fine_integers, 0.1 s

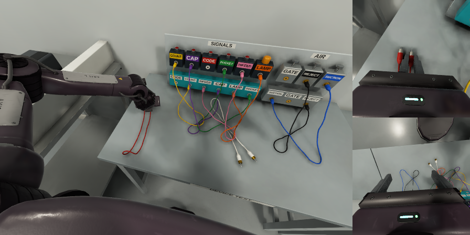R 343 -384 381, 0 0 -100, 0 100 0, 110. L 615 284 16, 60 23 -76, 36 -93 0, 13. Base. Head 14 52. Camera 127 18 584, 60 15 -79, 24 -97 0
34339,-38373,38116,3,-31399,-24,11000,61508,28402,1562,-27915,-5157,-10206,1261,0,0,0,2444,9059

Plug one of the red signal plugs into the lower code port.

34366,-38376,38109,2,-31394,-31,11000,61240,28288,2568,-27965,-5037,-10205,0,3,-3,2,2427,9062
